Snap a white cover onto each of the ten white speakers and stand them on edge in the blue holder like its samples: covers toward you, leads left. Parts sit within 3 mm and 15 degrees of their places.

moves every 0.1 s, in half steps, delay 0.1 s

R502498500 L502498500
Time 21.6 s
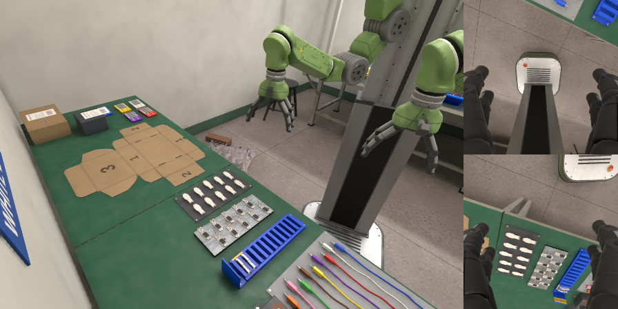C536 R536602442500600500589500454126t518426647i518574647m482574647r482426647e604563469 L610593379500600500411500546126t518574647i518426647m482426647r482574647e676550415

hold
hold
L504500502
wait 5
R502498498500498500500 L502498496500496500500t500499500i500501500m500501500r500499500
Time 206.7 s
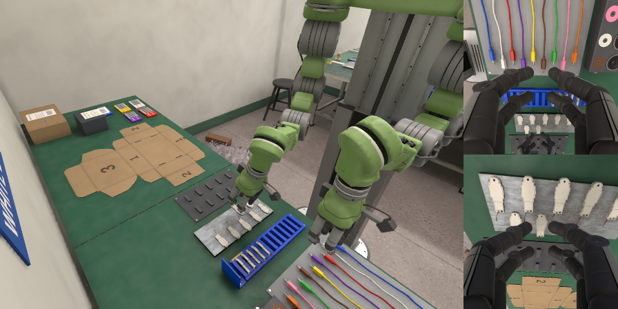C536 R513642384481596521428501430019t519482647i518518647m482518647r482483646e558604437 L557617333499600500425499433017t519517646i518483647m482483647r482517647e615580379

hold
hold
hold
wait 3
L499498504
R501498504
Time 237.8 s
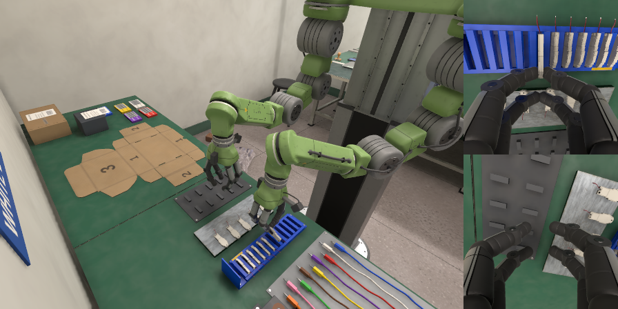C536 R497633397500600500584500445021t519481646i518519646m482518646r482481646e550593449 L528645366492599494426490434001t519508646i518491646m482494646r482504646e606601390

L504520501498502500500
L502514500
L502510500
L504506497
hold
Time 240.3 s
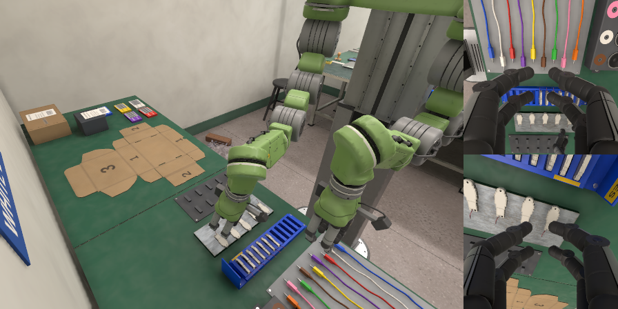C536 R500639359483597519442505418019t519482647i518518647m482518646r482483647e546590417 L556617334500600500425500433017t519517646i518484646m482483647r482517646e614580379

R503514480495530509500
hold
hold
hold
hold
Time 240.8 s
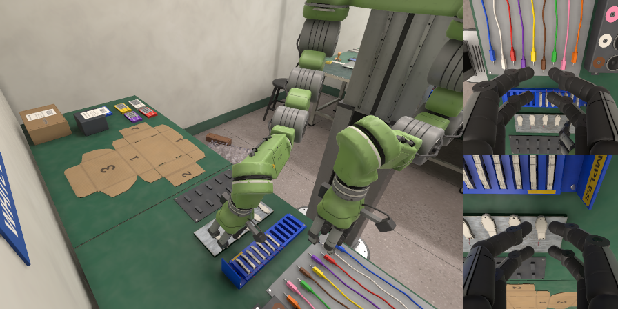C536 R501642355481596520428500431019t519482647i518518647m482518646r482483647e546588412 L557617333500600500425500433017t519517646i518484646m482483647r482517646e614579379

hold
R500514500t500505500i500495500m500495500r500505500
R500528500
R500532502t500505500i500495500r500505500
R502526502t500505500i500495500m500495500r500506500
R502518502t500505500i500495500m500495500r500505500
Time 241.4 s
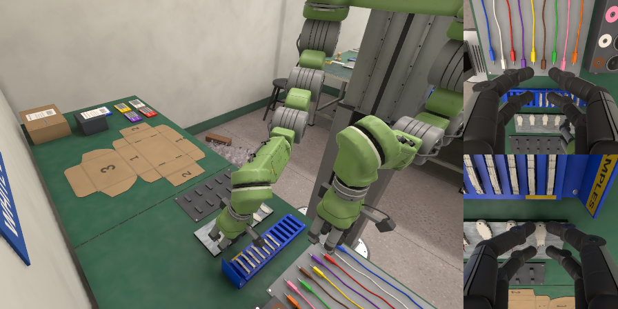C536 R500647354481596520428500430010t519487647i518514647m482514647r482487647e546589412 L557617333500600500425500433017t519517646i518484646m482483647r482517646e614579379

R502510502t500505500i500495500m500495500r500506500
R502504502t500505500i500494500m500495500r500506500
R499502504t500504500i500494500m500495500
R488500515t500502499i500496499m500497499r500504499
R476498527t500507497i500490496m500490496r500510496
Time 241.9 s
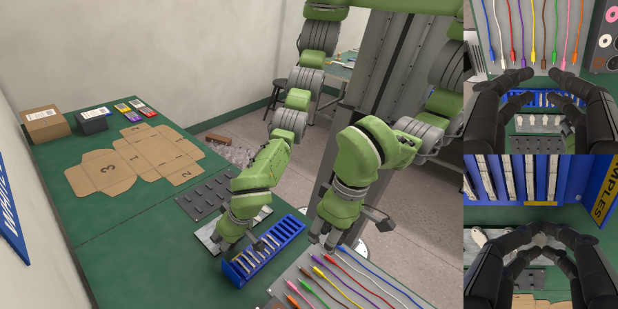C536 R500650354481596520428500430000t519494647i518507647m482508647r482494647e546589412 L557617333500600500425500433017t519517646i518484646m482483647r482517646e614579379

R473498535t500505498i500493497m500493497r500507497
R469498536t499507498i500491496m500491497r500509496
R472498533t499510496i500486493m500486494r500514493
R476498531
R479498525i500487494m500487494
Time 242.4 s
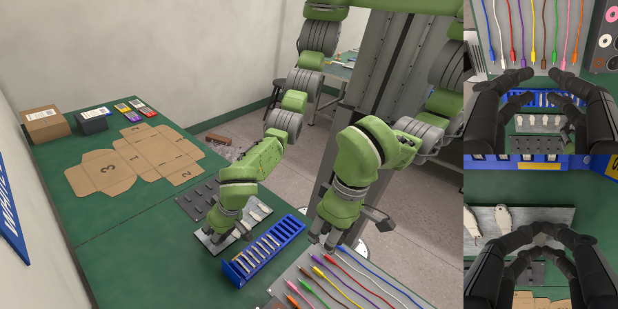C536 R494650361481596519428500430000t519495647i518507647m482506647r482495647e544593417 L557617333500600500425500433017t519517646i518484646m482483647r482517646e614579379

R481498524502500500500i500485493m500486493r500514493
R483498520t500510495r500515493
R488498519
R493492511r500515492
R499488504t500507496i500488494m500489495r500512494
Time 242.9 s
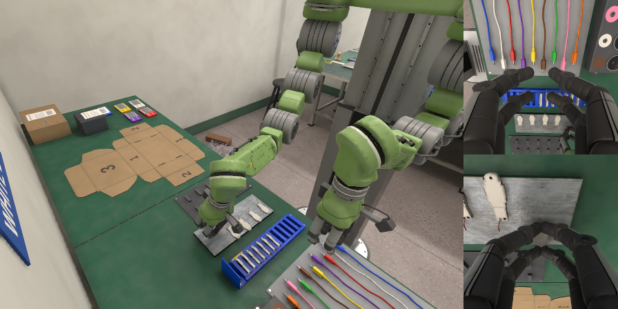C536 R488650367481596520428500430000t518496647i518507647m482506647r482495647e542594420 L557617333500600500425500433017t519517646i518484646m482483647r482517646e614579379

R497484506t500501498i500495497m500496497r500505497
R492486513t500491499i500506499m500507499r500492499
R483490522t500484500i500515500m500515500r500484500
R476494527r500484500
R472500531r500489501
